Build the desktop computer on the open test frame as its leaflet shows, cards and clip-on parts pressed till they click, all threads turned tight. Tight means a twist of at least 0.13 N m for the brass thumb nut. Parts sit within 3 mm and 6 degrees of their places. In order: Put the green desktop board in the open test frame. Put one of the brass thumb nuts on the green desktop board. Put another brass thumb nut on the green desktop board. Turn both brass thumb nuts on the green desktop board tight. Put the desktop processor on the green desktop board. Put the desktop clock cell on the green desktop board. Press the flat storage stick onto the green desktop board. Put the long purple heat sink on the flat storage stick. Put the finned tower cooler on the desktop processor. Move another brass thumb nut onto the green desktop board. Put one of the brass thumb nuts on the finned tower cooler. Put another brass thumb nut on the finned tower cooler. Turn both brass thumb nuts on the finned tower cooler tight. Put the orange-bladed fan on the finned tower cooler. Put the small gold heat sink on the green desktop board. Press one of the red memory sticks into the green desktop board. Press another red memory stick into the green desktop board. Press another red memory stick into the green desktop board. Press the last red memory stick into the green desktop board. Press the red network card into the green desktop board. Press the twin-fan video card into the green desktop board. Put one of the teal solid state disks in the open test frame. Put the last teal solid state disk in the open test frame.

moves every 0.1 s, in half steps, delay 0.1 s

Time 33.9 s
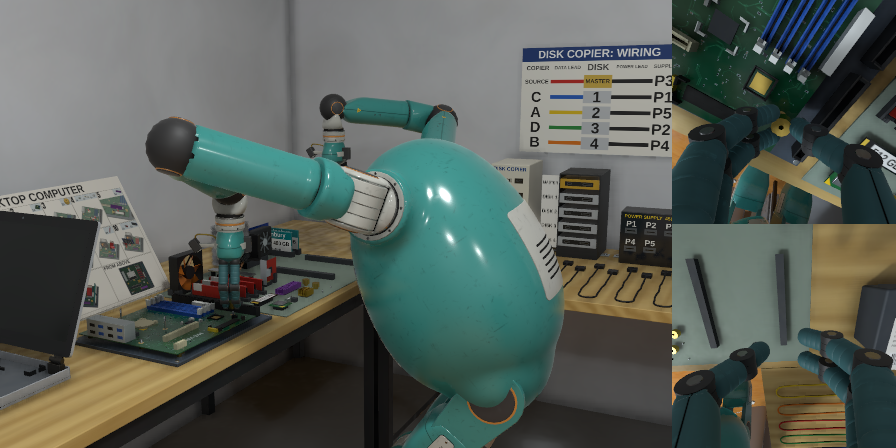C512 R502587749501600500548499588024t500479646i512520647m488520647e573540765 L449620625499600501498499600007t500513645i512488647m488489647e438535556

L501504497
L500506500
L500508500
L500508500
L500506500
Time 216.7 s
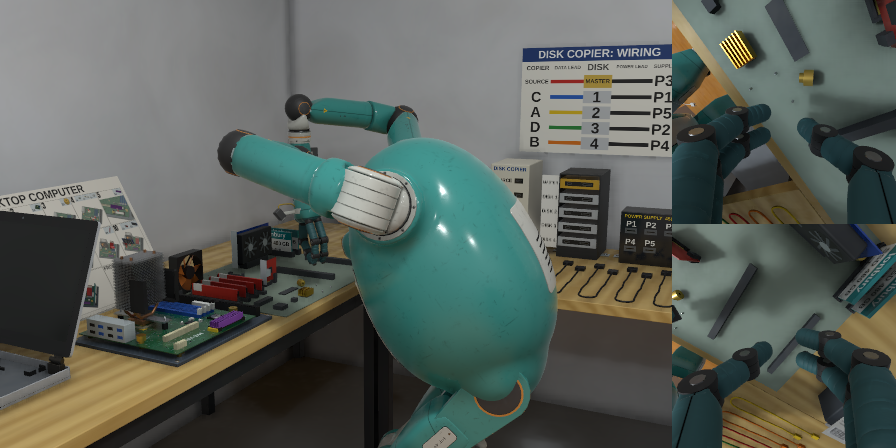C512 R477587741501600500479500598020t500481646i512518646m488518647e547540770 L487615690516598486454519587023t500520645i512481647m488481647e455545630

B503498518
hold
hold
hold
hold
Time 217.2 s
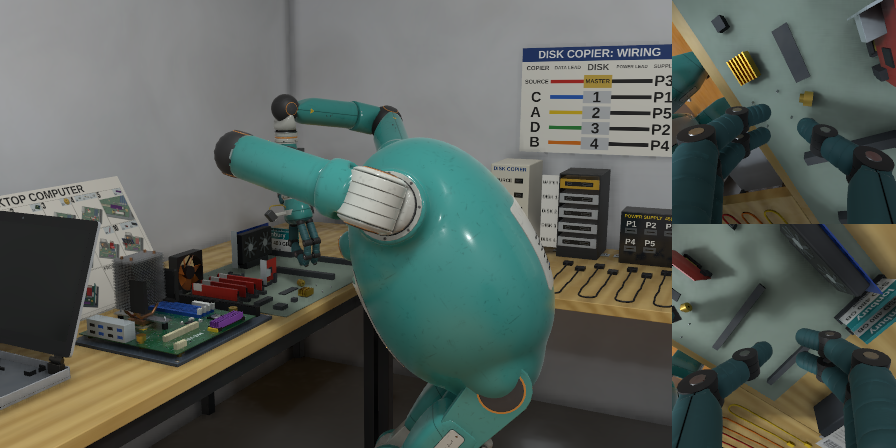C512 R471587738500600500475500597020t500481646i512518646m488518647e537540770 L484615688517598487450520585023t500520645i512481647m488481647e454545625

hold
hold
hold
R488506519500482500500t500498500i500502500m500502500 L493516505
R475514541500460500500 L488530507500498500500
R466522558499446498500 L486536509
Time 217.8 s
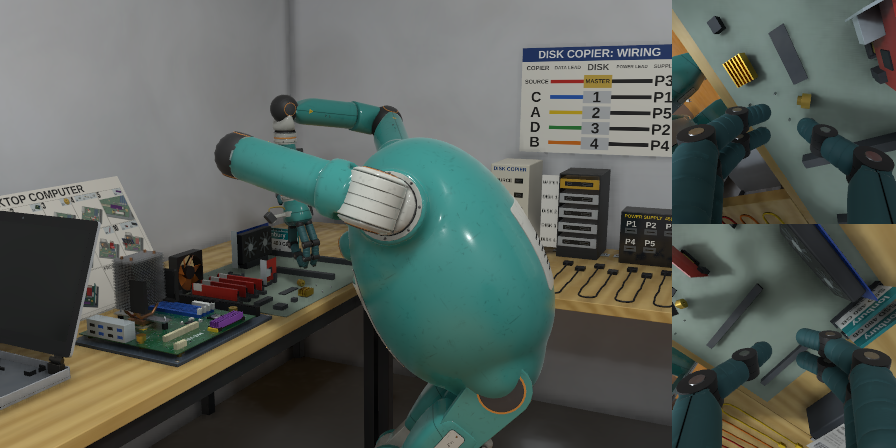C512 R469587740500600500466500594022t500480646i512519646m488519647e537540770 L483617689516598487450519584023t500520645i512481647m488481647e454546625

R462524564499440498500 L488530509
R461522566500436500500 L491518505
R461522568500436500500
R461524568500436500500
R463524565500438500500 L500500500
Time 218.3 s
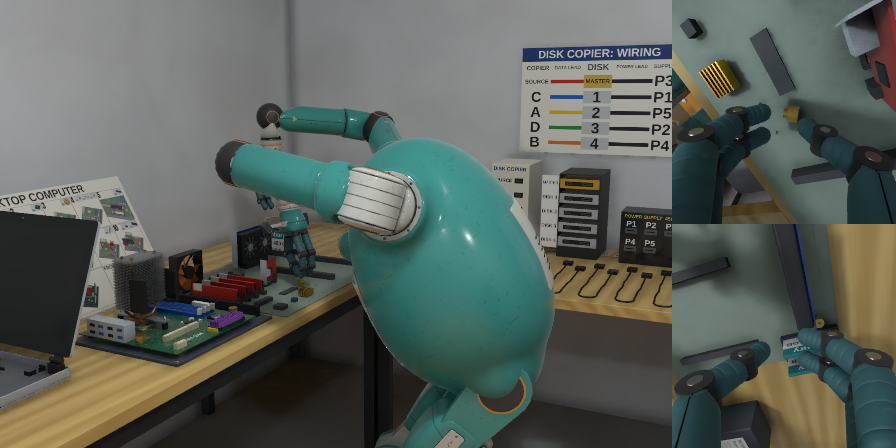C512 R459594758502600500421501561024t500479646i512520646m488520647e532544771 L481622690517598487450520584023t500520645i512481647m488481647e454550626

R467520555500446500500
R473514542500458500500
R485508523500476500500
hold
R500500500
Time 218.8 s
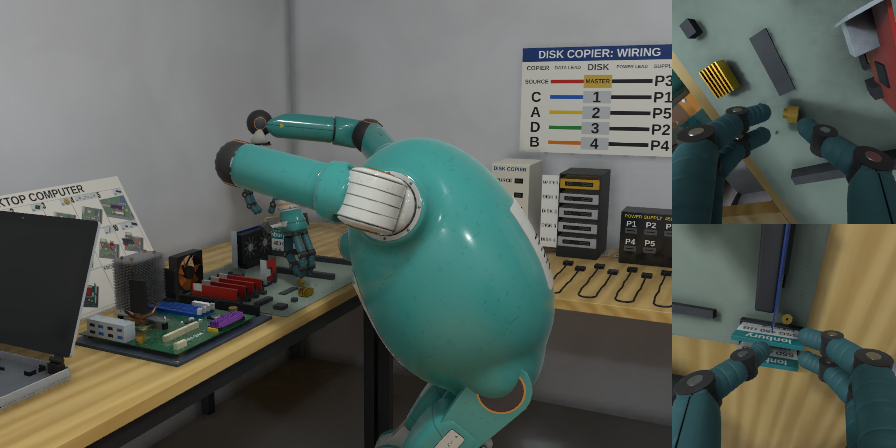C512 R453598769502600499404503528024t500479646i512520646m488520647e525549771 L481622690516598487450519584023t500520645i512481647m488481647e454550626

hold
L500502500
L501508502499498503500
L501512502
L501512502
L501510497
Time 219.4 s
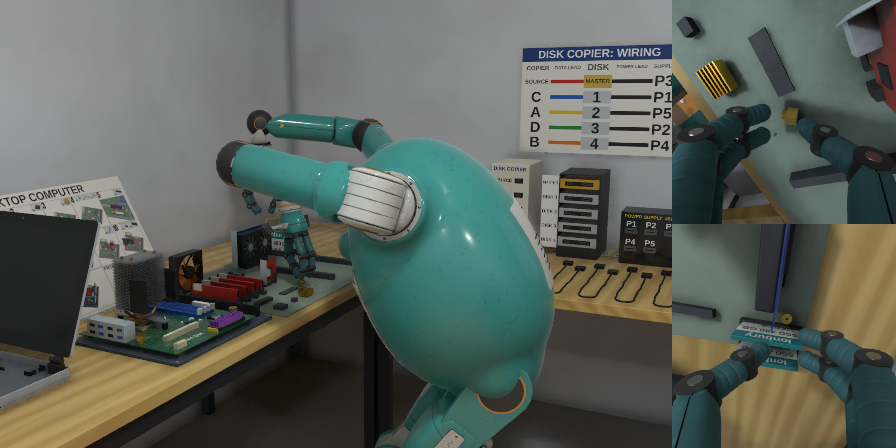C512 R453598769502600500404502528024t500479646i512520646m488520647e525549771 L481623690515598487449519584023t500520645i512481647m488481647e455550627

L502504495
L503500492
L505496492
L505496492
L505496492
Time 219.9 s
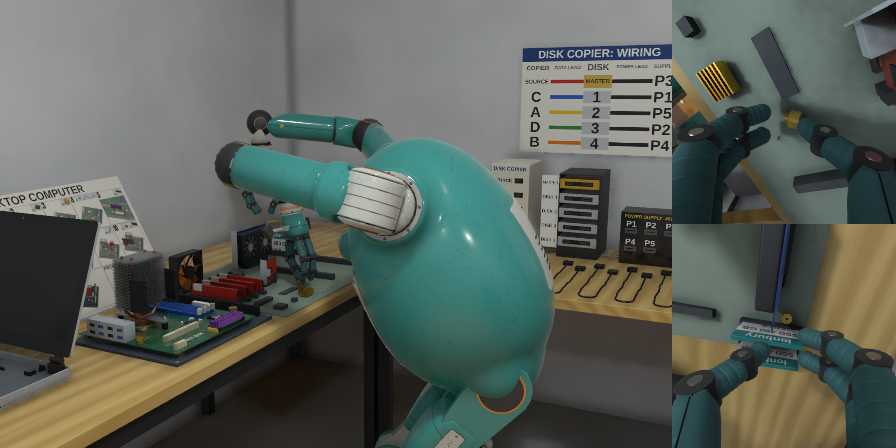C512 R453598769502600500404502528024t500479646i512520646m488520647e525549771 L482624689515598487449519584023t500520645i512481647m488481647e454551626

L505496490
L505496490
L505498492
L505498492
L505500492
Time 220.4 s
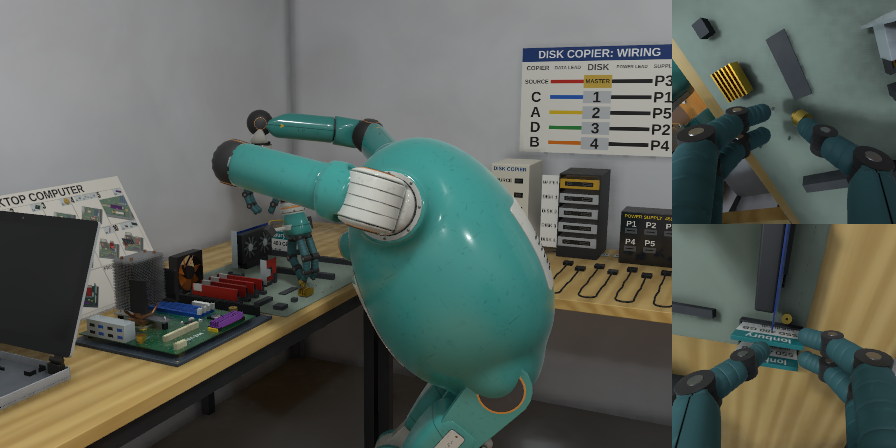C512 R453598769502600500404502528024t500479646i512520646m488520647e525549771 L483624686516598487449519584023t500520645i512481647m488481647e453549624

L505500492
L504500494
L503498497
L501494497
L498488501
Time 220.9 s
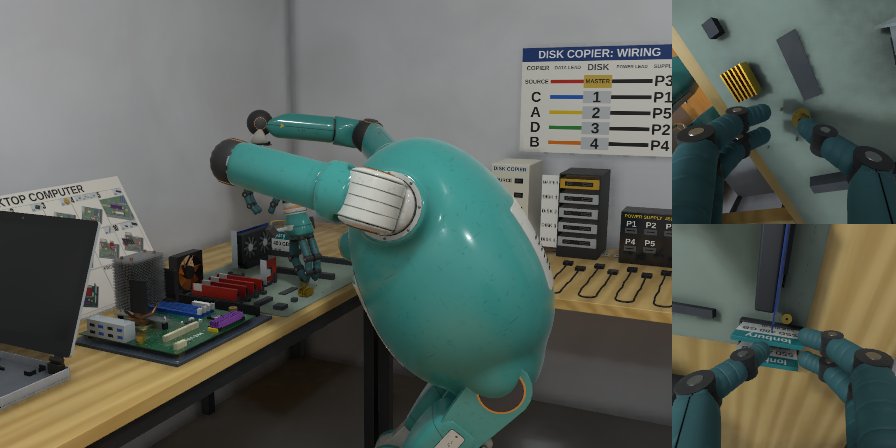C512 R453598769502600500404502528024t500479646i512520646m488520647e525549771 L484623685516598487449519584023t500520645i512481647m488481647e452549623

L497486503
L499490503
hold
hold
hold
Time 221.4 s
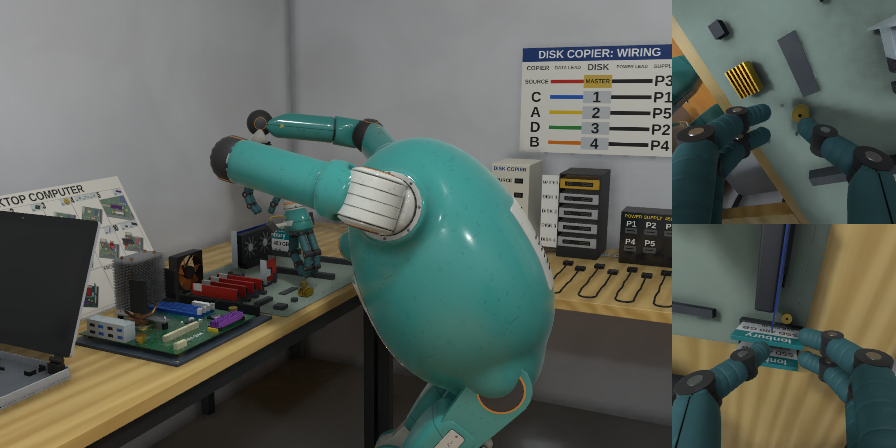C512 R453598769502600500404502528024t500479646i512520646m488520647e525549771 L484621685516598487449519584023t500520645i512481647m488481647e452548623

L492514514500508500500
L488526526501514497500
L491532521499512498500
L495530508
L498520501
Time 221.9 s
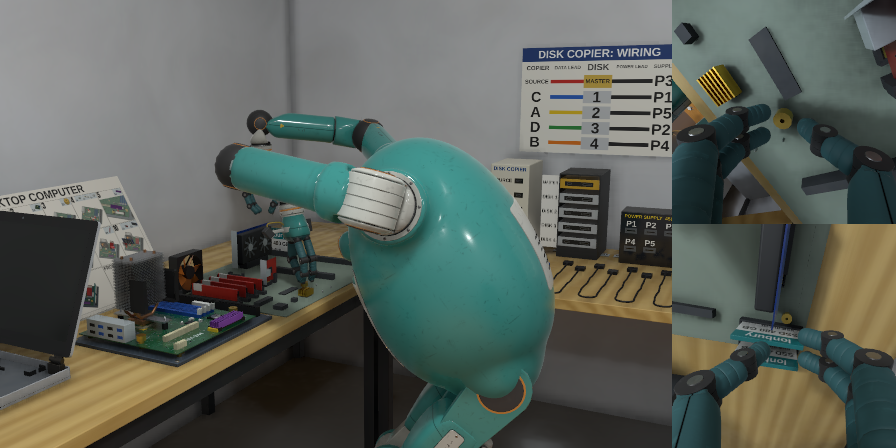C512 R453598769502600500404502528024t500479646i512520646m488520647e525549771 L482626688515598485455520587023t500520645i512481647m488481647e454552626

hold
hold
L502504499500500500500t500497501i500505500m500505500
Lm500506500
Lt500496501i500506500m500506500
Lt500495500i500506500m500506500
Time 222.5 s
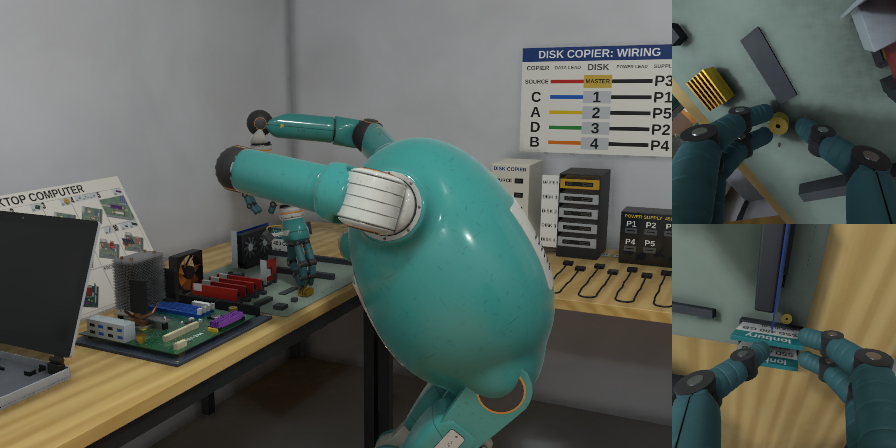C512 R453598769502600500404502528024t500479646i512520646m488520647e525549771 L482627689515598486455519587017t500518646i512484647m488485647e454553627

Lt500494500i500506500m500506500
Lt500494500i500506500m500506500
Lt500496498i500503498m500503498
Lt500492496i500506497m500507497
Lt500487494i500509495m500510495
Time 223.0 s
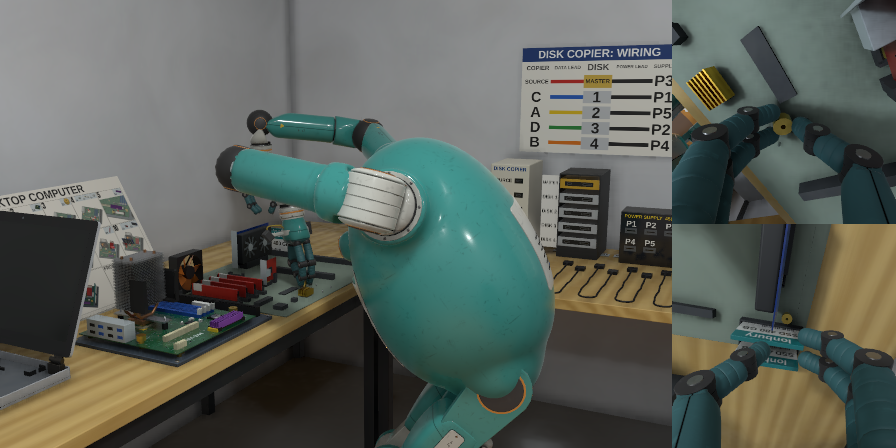C512 R453598769502600500404502528024t500479646i512520646m488520647e525549771 L482627689515598486455519587010t500515646i512489648m488489648e454553627

Li500509496
L501500497t500488495i500510496m500511495
L501490497
L501474497500498500500m500510496
L503446492501490502500
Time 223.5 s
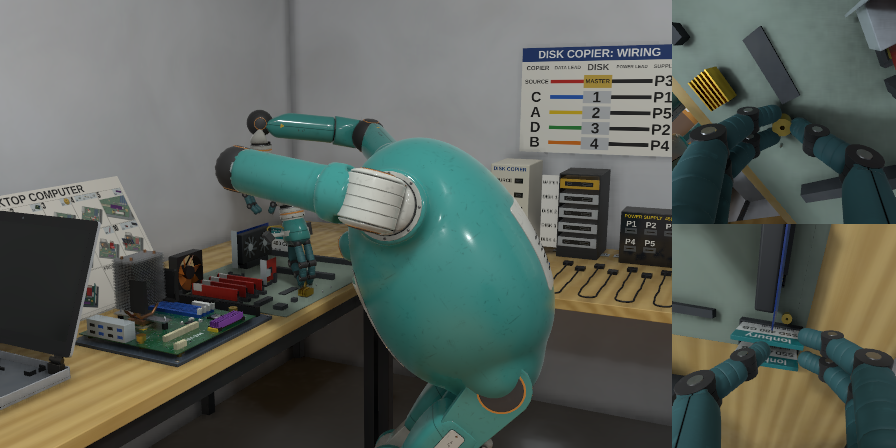C512 R453598769502600500404502528024t500479646i512520646m488520647e525549771 L482627688515598486455519587007t500514645i512490646m488490646e454553626

L508422482500482504500
L513402472500472506500
L519392465500464506500
L519390461500462506500
L521390460500462506500
